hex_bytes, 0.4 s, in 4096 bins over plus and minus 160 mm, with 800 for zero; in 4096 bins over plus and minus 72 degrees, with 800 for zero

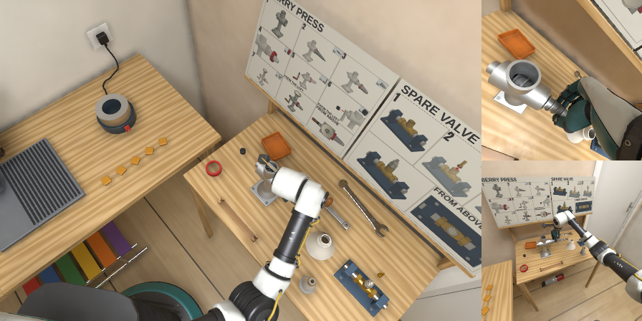R 151 982 380, -16 98 -14, 74 21 64, 22, tips 15 27 124, 21 65 126, 4 64 126, -13 61 122, -27 61 109. Base. Camera 1968, 0 89 46, 100 0 0

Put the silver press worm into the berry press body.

8FA7FA802800800800ED1800800800800800800800800800800800800800800800800800800
